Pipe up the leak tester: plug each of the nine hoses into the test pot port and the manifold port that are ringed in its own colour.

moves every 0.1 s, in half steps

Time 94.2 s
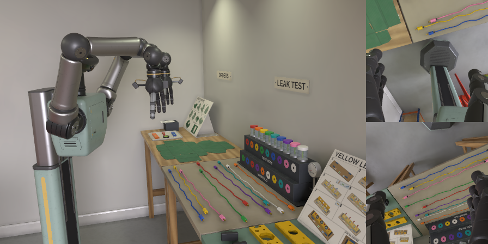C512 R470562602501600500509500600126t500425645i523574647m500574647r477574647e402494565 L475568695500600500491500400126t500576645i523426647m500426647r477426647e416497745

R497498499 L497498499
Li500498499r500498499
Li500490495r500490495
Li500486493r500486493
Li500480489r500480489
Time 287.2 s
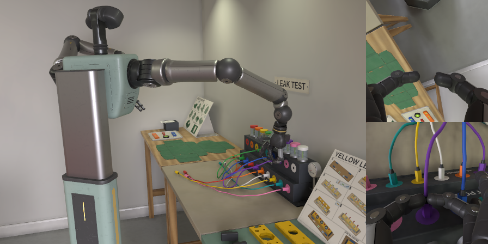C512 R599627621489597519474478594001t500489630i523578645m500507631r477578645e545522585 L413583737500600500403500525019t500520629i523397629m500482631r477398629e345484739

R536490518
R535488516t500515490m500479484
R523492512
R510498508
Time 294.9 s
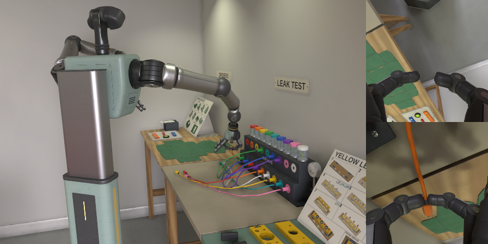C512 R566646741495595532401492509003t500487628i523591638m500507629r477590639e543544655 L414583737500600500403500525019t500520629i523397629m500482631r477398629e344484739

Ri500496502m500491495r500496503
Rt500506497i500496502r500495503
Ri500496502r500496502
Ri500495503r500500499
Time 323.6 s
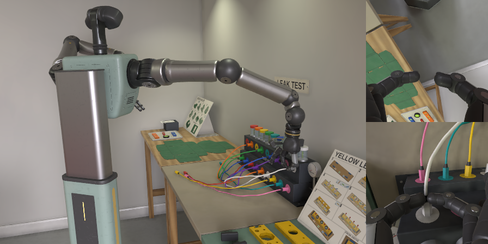C512 R606627592491599510474488596002t500489631i523587640m500508632r477589639e545523585 L412583737500600500403500525019t500520629i523397629m500482631r477398629e345484739

R523496512
R512502509t500514490i500497502m500481486r500496502
R503504505m500480486r500496502
R497504502t500514490i500497502m500480485r500496502
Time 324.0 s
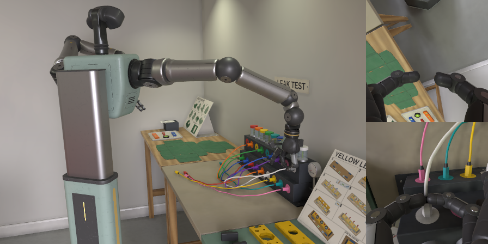C512 R606627592493599510474488596000t500489630i523584642m500507632r477585641e544521582 L414583737500600500403500525019t500520629i523397629m500482631r477398629e345484739

R495502503
Rt500515490i500497501m500478484r500497502
hold
Ri500497501m500477483r500496502
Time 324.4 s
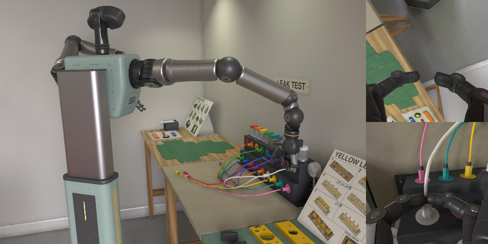C512 R606628592493599511473488596000t500489630i523581643m500507631r477582643e543520581 L414583737500600500403500525019t500520629i523397629m500482631r477398629e344484739

Ri500498501
R498498501t500510493i500505498m500484489r500504498
R498498501500500500500t500500497i500512493m500499496r500515491
R498496501t500492500i500519488m500509499r500518489
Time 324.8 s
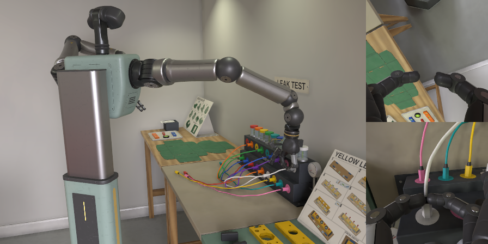C512 R606628592493599511474488596002t500488629i523587640m500508631r477588640e543520581 L414583737500600500403500525019t500520629i523397629m500482631r477398629e344484739

R498494501t500491500i500513491m500511499r500515489
R497480499t500491500i500511492m500511500r500511492e499502494
R490462499i500507495m500505501
R475446513t500498500r500504497
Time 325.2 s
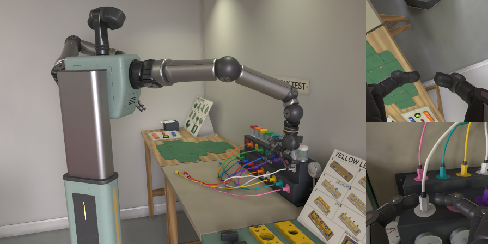C512 R605622593493599511474488596021t500480629i523602630m500518630r477602630e542520578 L414583737500600500403500525019t500520629i523397629m500482631r477398629e344484739

R458440532t500501500
R437460563500492500500
R420484589500482500500
R414494602500472500500i500502498e489500486
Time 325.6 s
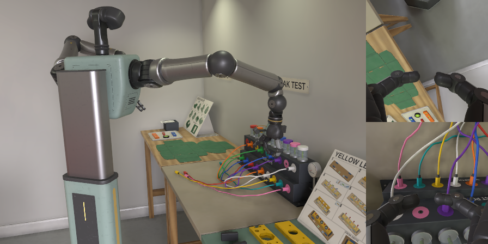C512 R590615609493599509464489593020t500481629i523601631m500518631r477603629e536514570 L413583737500600500403500525019t500520629i523397629m500482631r477398629e344484739

R415496604500466500500e499506498
R418498604500462500500e510508508
R421498610499460498500e520512523
R428496614499462498500
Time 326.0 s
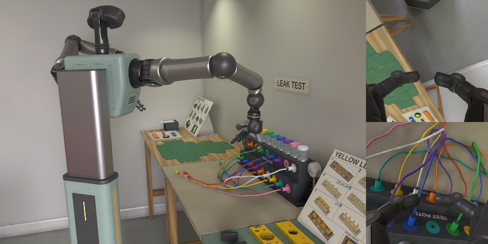C512 R573615632492600506439490579020t500481629i523601631m500518631r477603629e537516571 L414583737500600500403500525019t500520629i523397629m500482631r477398629e344484739

R434498616500462500500
R442498622502462499500
R452500623500462500500
R462500625500462500500
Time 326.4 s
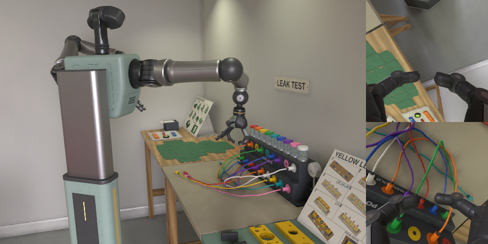C512 R562615660491600503419491558020t500481629i523601631m500518631r477603629e546521587 L414583737500600500403500525019t500520629i523397629m500482631r477398629e344484739

R467500629501462497500
R471500628501464497500
R472500633501462497500
R471500631501462497500e510512636
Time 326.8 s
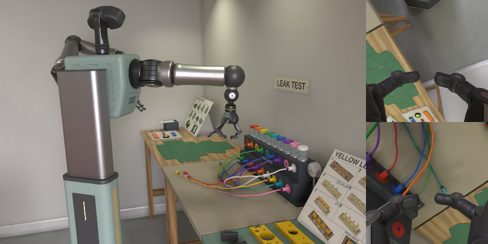C512 R555615689492600501406492532020t500481629i523601631m500518631r477603629e553529614 L414583737500600500403500525019t500520629i523397629m500482631r477398629e344484739

R471502628501462497500e499486635
R472506630502462496500e488474642
R472524618501464497500e474472636
R483562585502466499500e470488611
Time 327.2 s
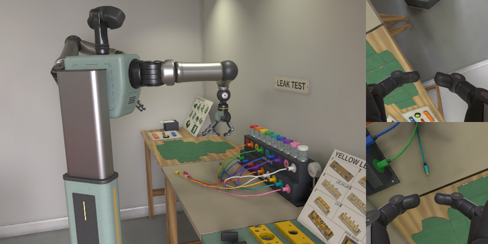C512 R550620716494600499400494504020t500481629i523601631m500518631r477603629e550525644 L414583738500600500403500525019t500520629i523397629m500482631r477398629e344484739

R491596547503468498500e475518580
R496606516503478498500e481546546
R497596499502488499500e484556528
R499572494
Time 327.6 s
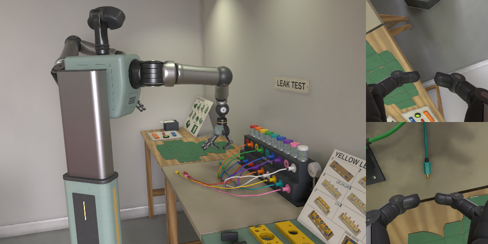C512 R549641720495600499401495489020t500481629i523601631m500518631r477603629e545532656 L414583737500600500403500525019t500520629i523397629m500482631r477398629e344484739

R498548497
R496522498
R496504498
hold
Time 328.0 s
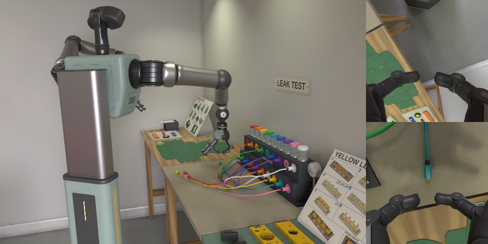C512 R549646721495600499401495489020t500481629i523601631m500518631r477603629e544536657 L414583737500600500403500525019t500520629i523397629m500482631r477398629e344484739

hold
R498498497
hold
R497502502
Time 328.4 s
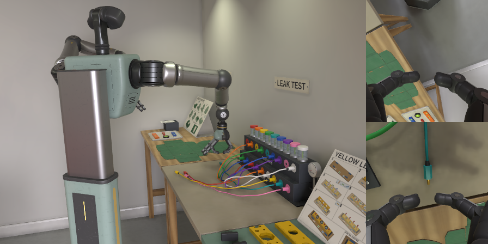C512 R549646720495600499401495489020t500481629i523601631m500518631r477603629e544536657 L414583737500600500403500525019t500520629i523397629m500482631r477398629e344484739

R494512506
R492524510
R489534513
R489536502502502499500
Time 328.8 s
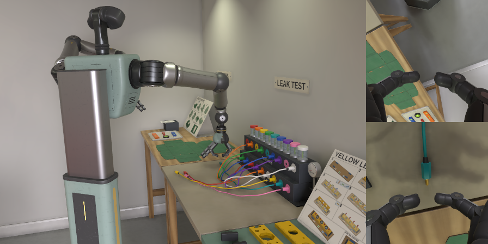C512 R548653723495600499401495490020t500481629i523601631m500518631r477603629e542539661 L414583737500600500403500525019t500520629i523397629m500482631r477398629e344484739

R492530479
R498520462
R499508452500502500500
R501500455
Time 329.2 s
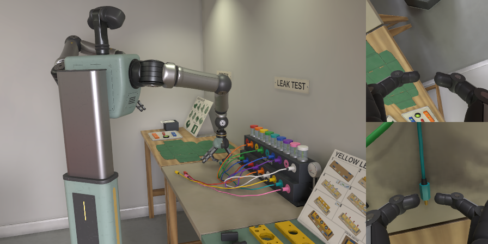C512 R548657715495600500401495491020t500481629i523601631m500518631r477603629e544541656 L414583737500600500403500525019t500520629i523397629m500482631r477398629e344484739

R500498465
R498500478
hold
hold
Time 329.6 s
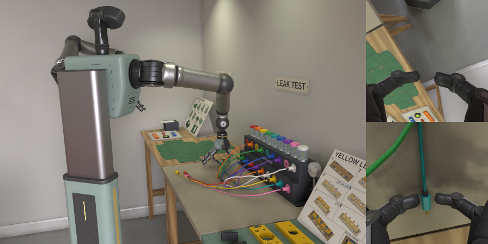C512 R548657711495600500401495491020t500481629i523601631m500518631r477603629e546541651 L414583737500600500403500525019t500520629i523397629m500482631r477398629e344484739

hold
R498496497
hold
hold
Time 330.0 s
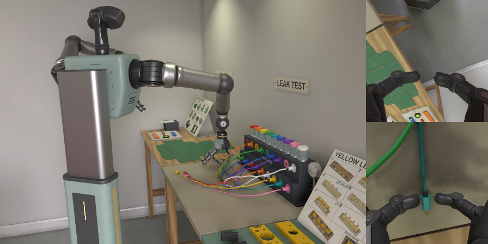C512 R548657711495600500401495491020t500481629i523601631m500518631r477603629e546541651 L414583737500600500403500525019t500520629i523397629m500482631r477398629e344484739

hold
hold
R498498501
R500498500
hold
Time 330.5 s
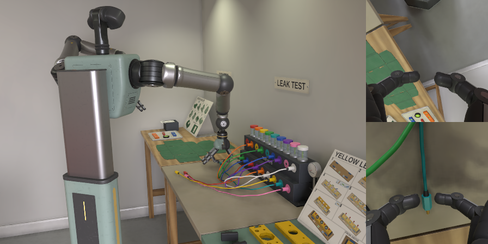C512 R549657711495600500401495491020t500481629i523601631m500518631r477603629e546541651 L414583737500600500403500525019t500520629i523397629m500482631r477398629e344484739

hold
hold
R495500499
R495504499
R495510499
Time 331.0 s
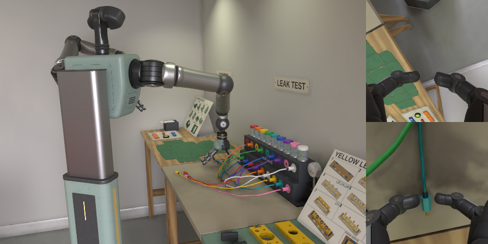C512 R548658711495600500401495491020t500481629i523601631m500518631r477603629e546541651 L414583737500600500403500525019t500520629i523397629m500482631r477398629e344484739

R497516499t500502500i500502498m500498500
R497514499t500505500m500495500
R497508499m500495500
Rt500504500m500495500
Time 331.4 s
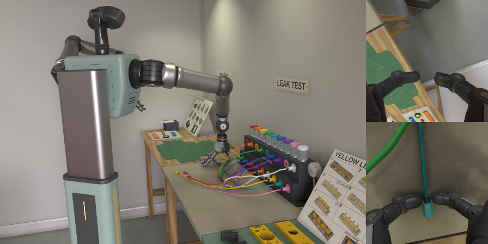C512 R548661711495600500401495491012t500485629i523600631m500514631r477603629e545543652 L414583737500600500403500525019t500520629i523397629m500482631r477398629e344484739

R496502498t500503500m500495500
Rt500498500m500499500
Rt500503498i500501499m500492495r500498501
R497504499t500508495i500498502m500485490r500495504
Rt500512493i500495504m500480486r500494505
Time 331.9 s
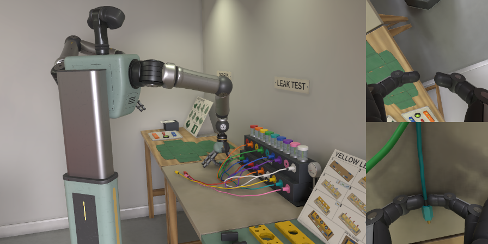C512 R548661711495600500401495491003t500487627i523599633m500507628r477600632e545543653 L414583737500600500403500525019t500520629i523397629m500482631r477398629e344484739

R496492498t500512494i500493505m500483489r500494505
R496482498i500493505r500494505
R499468498i500493505r500494505
R497458499t500511494i500493504m500482489r500493505
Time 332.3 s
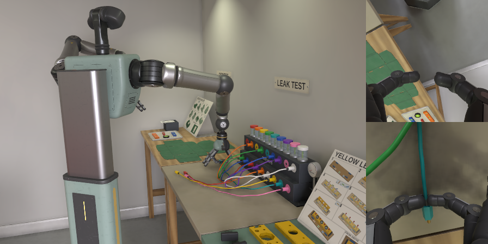C512 R548657711495600500401495491001t500489627i523591639m500507628r477593637e546541651 L414583737500600500403500525019t500520629i523397629m500482631r477398629e344484739

R497452499i500493504r500493504e507470496
R499450498t500512494i500495503r500496502
R498456501t500512493i500494503m500481488r500496502
R497466499r500494503
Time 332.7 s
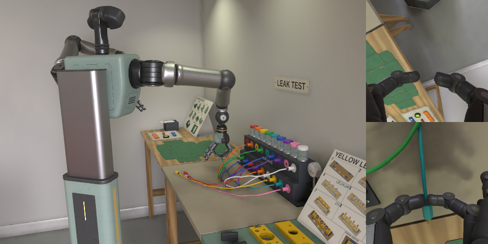C512 R548647711495600500401495491001t500489628i523583643m500507629r477587641e548535649 L414583737500600500403500525019t500520629i523397629m500482631r477398629e344484739

R497480499
Rt500513492i500496502r500494503
Rr500495502
hold
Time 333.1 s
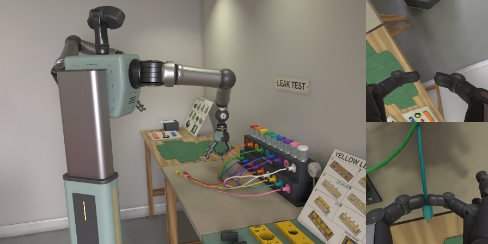C512 R548646711495600500401495491000t500489628i523579645m500507629r477579644e548534648 L414583737500600500403500525019t500520629i523397629m500482631r477398629e344484739

R496496498
R483494491500502500500
R468492482500504500500
R447490469500510500500
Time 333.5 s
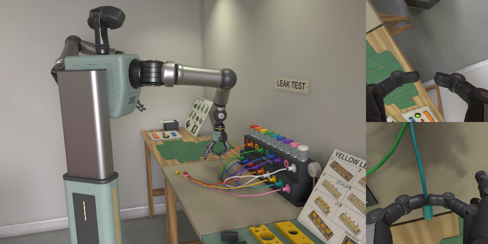C512 R543645708495600500400495494000t500489628i523578645m500507629r477578645e549534646 L414583737500600500403500525019t500520629i523397629m500482631r477398629e344484739

R429488458499518503500
R415486443499526503500
R407482429499532503500
R412480415499536503500
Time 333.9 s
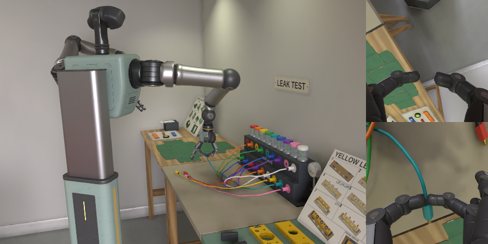C512 R525642695493600501401493515000t500489628i523578645m500507629r477578645e551534635 L414583737500600500403500525019t500520629i523397629m500482631r477398629e344484739

R427482399499536503500
R447482390500536504500
R466484383500536504500
R483484377500538504500
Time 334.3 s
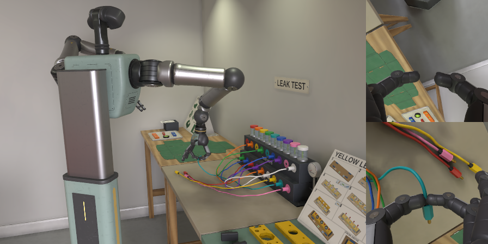C512 R515639670491600504409491541000t500489628i523578645m500507629r477578645e552532614 L414583737500600500403500525019t500520629i523397629m500482631r477398629e344484739

R498484378500536504500
R512480375500536504500
R525474381500536504500e443460352 Le503502501
R545460406500536504500
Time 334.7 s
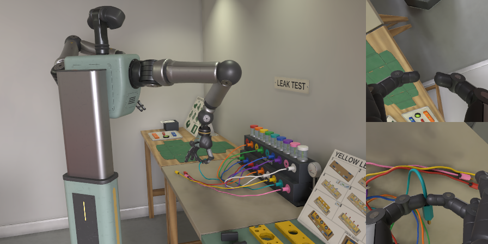C512 R520634644489599507425488565000t500489628i523578645m500507629r477578645e544523582 L414583737500600500403500525019t500520629i523397629m500482631r477398629e344484739

R564446432502536503500
R581434476501536502500
R589430517501536502500
R599436537499536503500e510510508
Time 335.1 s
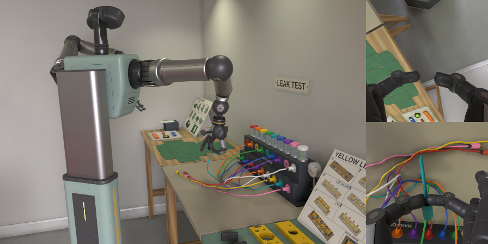C512 R538620641490599512446485583000t500489628i523578645m500507629r477578645e534519567 L413583737500600500403500525019t500520629i523397629m500482631r477398629e344484739

R605448536501536502500
R614464523501536502500
R615482506501532502500
R616500496502524499500
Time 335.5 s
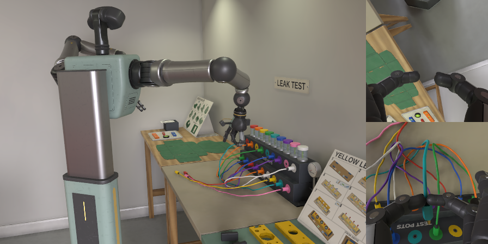C512 R564614646491598515469483594000t500489628i523578645m500507629r477578645e537520572 L414583737500600500403500525019t500520629i523397629m500482631r477398629e344484739

R610518493501514497500
R587540498
R560556499
R535550500
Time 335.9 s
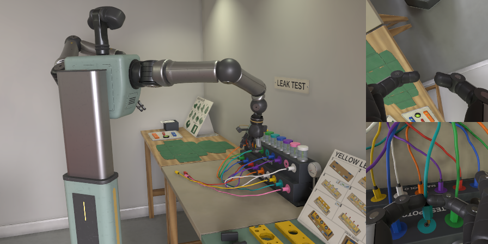C512 R582624646492598515473483595000t500489628i523578645m500507629r477578645e543522581 L414583737500600500403500525019t500520629i523397629m500482631r477398629e344484739

R516536500
R504516500
hold
hold
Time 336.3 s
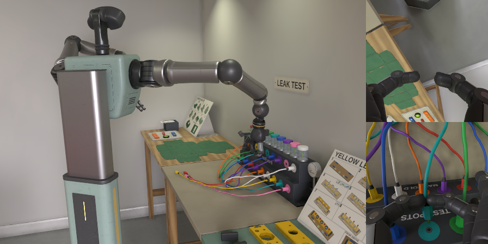C512 R583627646492598516473483595000t500489628i523578645m500507629r477578645e545523584 L414583737500600500403500525019t500520629i523397629m500482631r477398629e344484739

hold
R507498500
R516498504
R517496506
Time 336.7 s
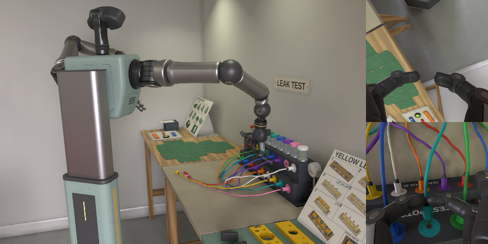C512 R586627647492598516473483595000t500489628i523578645m500507629r477578645e545523586 L414583737500600500403500525019t500520629i523397629m500482631r477398629e344484739

R514498504
R510500501
R505502501
R504500502
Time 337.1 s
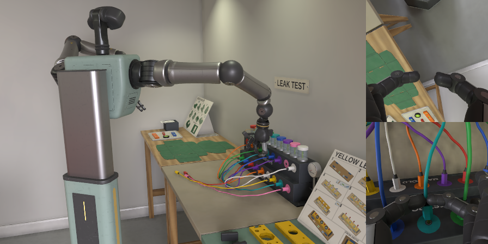C512 R588628647492598516473483595000t500489628i523578645m500507629r477578645e546524588 L414583737500600500403500525019t500520629i523397629m500482631r477398629e344484739

R505498504
R509496507502500499500
R512494509
R518492510
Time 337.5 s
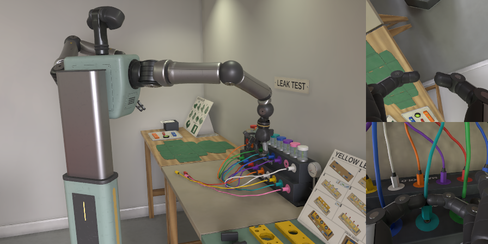C512 R590627648492598516473483595001t500489628i523578645m500507629r477578645e547524589 L413583737500600500403500525019t500520629i523397629m500482631r477398629e344484739

R525492511
R527492510
R532492511
R536496514
